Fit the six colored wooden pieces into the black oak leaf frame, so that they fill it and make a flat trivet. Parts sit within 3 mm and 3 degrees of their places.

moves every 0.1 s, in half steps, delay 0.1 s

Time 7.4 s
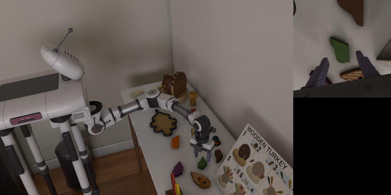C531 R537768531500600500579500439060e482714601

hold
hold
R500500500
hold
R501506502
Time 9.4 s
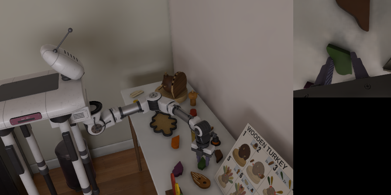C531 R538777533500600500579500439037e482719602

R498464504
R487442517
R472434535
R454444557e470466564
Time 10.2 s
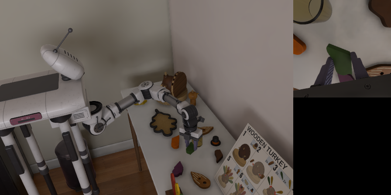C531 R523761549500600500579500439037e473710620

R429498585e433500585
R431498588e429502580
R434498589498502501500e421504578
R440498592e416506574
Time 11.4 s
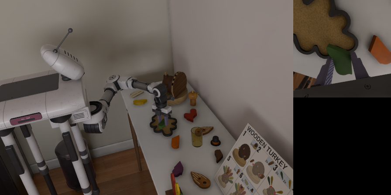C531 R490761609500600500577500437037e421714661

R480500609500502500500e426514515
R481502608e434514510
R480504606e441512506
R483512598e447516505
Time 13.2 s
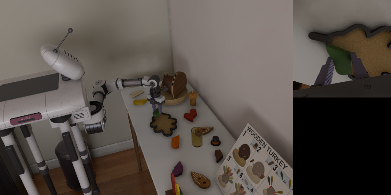C531 R482768648500600500576500435037e396722665

R499522498
R500520500
R500518500
R498516501
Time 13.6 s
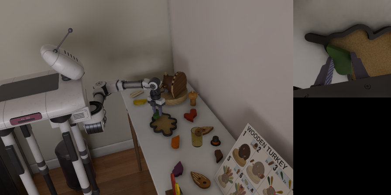C531 R482773648500600500576500435037e396725666

R498514501
R498508501
hold
hold
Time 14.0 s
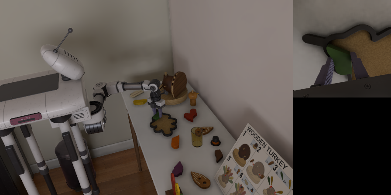C531 R482775648500600500576500435037e395726666

R500500500500500500510
R500500500500500500508
hold
hold
hold
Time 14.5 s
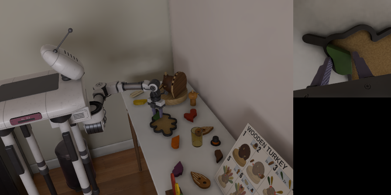C531 R482775648500600500576500435045e395727666

hold
R502490499
R502474499e500482500
R507452492500496500512e509470499
R514430480500492500500e524462498
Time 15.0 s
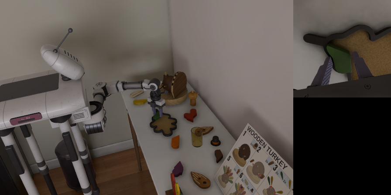C531 R482773648500600500576500435045e395725666

R527420463500486500500e541450495
R540420449500484500500e555446491
R549424437498482501500e571450487
R554432430498482501500e571436480
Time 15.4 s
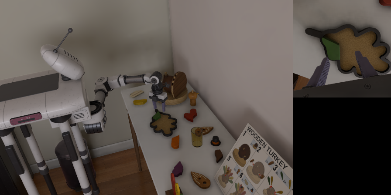C531 R489755639500600500582500443057e407713664

R556440426500480500500e568418470
R559450422500480500500e571430466
R563460417500482500500e581456465
R566470414500482500500
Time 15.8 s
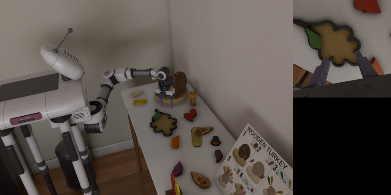C531 R501743623500600500589500455057e423699657

R567480413500482500500
R566488411499482498500
R568496410499482498500
R568500410502482499500
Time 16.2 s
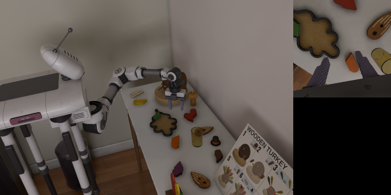C531 R513739607499600499594500466057e437697650

R569502412502482499500e582492434
R568502410502482499500e576488428
R568504410499482498500e574496427
R568510410499482498500e572504424
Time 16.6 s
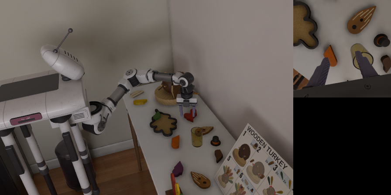C531 R528740589499600500598501479057e454696637

R567520413499482498500e568512422
R564530415502482499500e563518417
R562540416502482499500e557526419
R560550419500482500500e553530416
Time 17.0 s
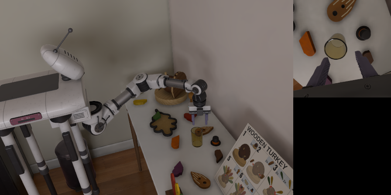C531 R542743570499600500600501492057e469698620

R558558425499482498500e548534419
R556566429501482497500e544538417
R550570434501482497500e535542424
R541572444499484498500e528544433
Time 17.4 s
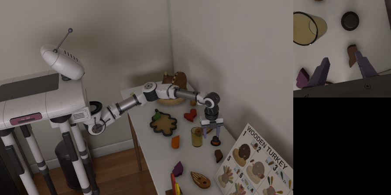C531 R556756552499600500600501507057e482707598

R529566462500488500500e518538451
R517554481500492500500
R506532494
R502516499
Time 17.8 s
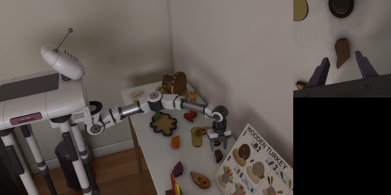C531 R561767545499600500599501514057e484712591

hold
R500500500
hold
R500504500
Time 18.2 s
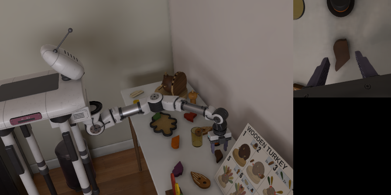C531 R561769545499600500599501515057e484714591

R501514497
R501524497
R501530497
R500528500500500500460
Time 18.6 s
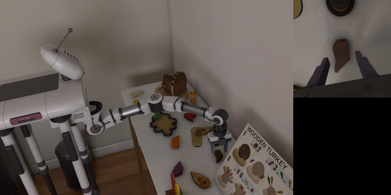C531 R562772545500600499599500515057e485715591

R500520500500500500460
R500512500500500500460
hold
hold
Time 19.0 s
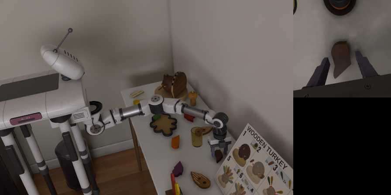C531 R562776545499600499599501515056e485717591

R500500500500500500460
hold
hold
R498482501500498500500
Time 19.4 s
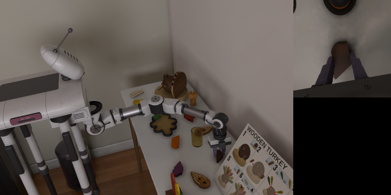C531 R562777545499600500599501515034e485718591

R496462500500494500500
R480442505499478498500e491460524
R458436508500458500500e481448543
R432446514500442500500
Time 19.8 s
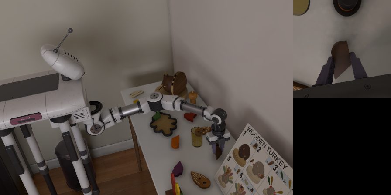C531 R559768545500600499597500525034e484714593

R412464516500432500500
R403482519500428500500e458458584
R400490519498426501500e456460576
R399496517498426501500
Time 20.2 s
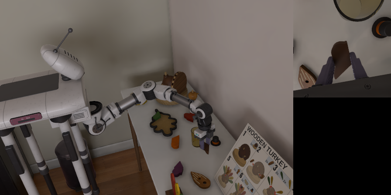C531 R541762548501600500574500568034e477704609

R399498517498426501500e458486568
R397498518499426503500e459496565
R397498518499426503500e462508561
R400498519498428501500e459500556
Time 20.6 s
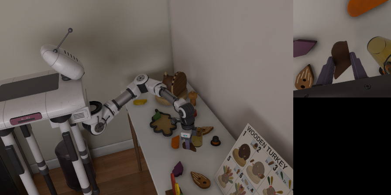C531 R517761552500600500523500597034e466699626

R401500520500428500500e454490552
R402498527500426500500e451500556
R404498534498426501500e445502557
R412498548498426501500e433496560
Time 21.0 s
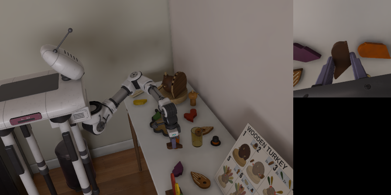C531 R499761557501600500477500597034e458699634

R419498560499426503500e429512564
R434498573498428501500e416516567
R450498585498428501500
R467498595501426502500
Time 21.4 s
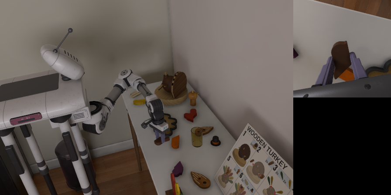C531 R483761570501600499432501573034e443700648

R484498600501426502500
R499500602500428500500e409490530
R508500602500428500500e416488523
R517500601500428500500e430488515
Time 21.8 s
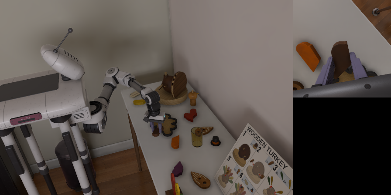C531 R480761591500600500404500528034e422699657

R521500601500428500500
R523500600500428500500
R523498600503428501500
R523498600503428501500e469488499
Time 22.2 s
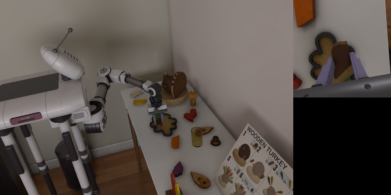C531 R484761611500600499403500476034e409697660

R523500600502428499500e473486497
R523502600500428500500e480490498
R522506598500428500500e490494499
R520512590502434499500e496498500
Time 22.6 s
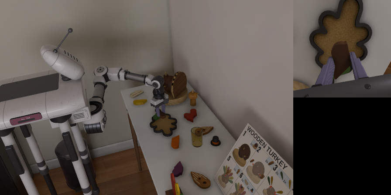C531 R489761632500600499428499431034e404695659

R517520578502442499500e500500500
R512526553502460499500e504508502
R507528528500478500500
R503518510500492500500
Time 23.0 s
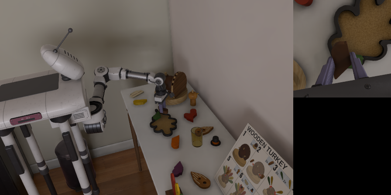C531 R492765647500600500458500409034e404696660

hold
R500500500
hold
R500502500
R503508501
R504514500502500499500
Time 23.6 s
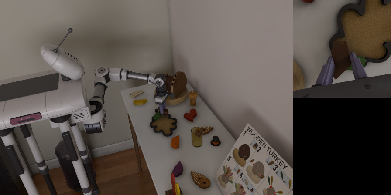C531 R492767647500600499459500409034e404697660

R503518501
R500520500
R500522500
R500522500
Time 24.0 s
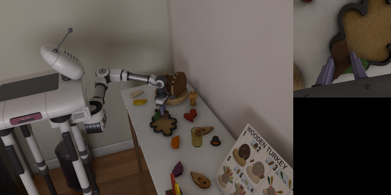C531 R493770648501600500459500409034e405699661

R500520500
R500516500
R500512500
R500508500
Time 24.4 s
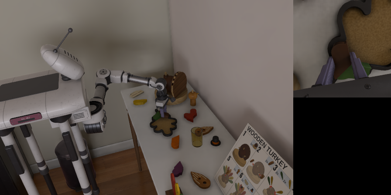C531 R493774648501600500460500409034e405701661

hold
hold
R501504502501500502510
R501504502501500502508
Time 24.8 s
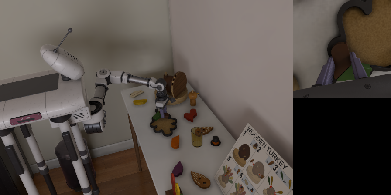C531 R493775648501600500460501409034e405701661

hold
hold
hold
hold
